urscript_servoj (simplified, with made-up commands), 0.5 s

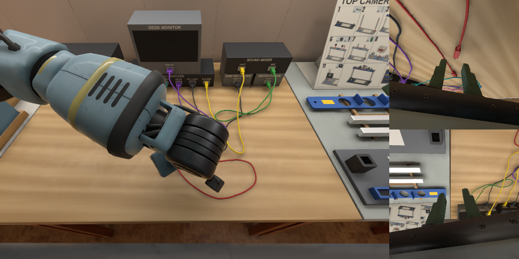R joints 151 75 -95 113 101 -95 24, 463 -388 233, 25 7 -97, -26 97 0, 32. L joints 133 10 -106 122 75 -98 148, 416 58 55, 41 30 -86, -59 81 0, 30. Torso joints 340. Base. Head 0 53. Camera 210 0 432, 60 0 -80, 0 -100 0
right: servoj([2.6430, 1.3176, -1.6530, 1.9798, 1.7556, -1.6639, 0.4205])
right: rq_move(181)
left: servoj([2.3156, 0.1726, -1.8558, 2.1290, 1.3125, -1.7082, 2.5759])
left: rq_move(187)
set_torso([0.340])
set_base([0.000, 0.000, 0.0000])
set_head([0.0015, 0.9242])

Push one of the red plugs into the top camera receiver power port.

right: servoj([2.6423, 1.3167, -1.6534, 1.9785, 1.7553, -1.6635, 0.4200])
left: servoj([2.2390, 0.1654, -1.9274, 2.1045, 1.2192, -1.6804, 2.6077])
set_base([0.000, 0.000, -0.0002])
set_head([0.0015, 0.9221])
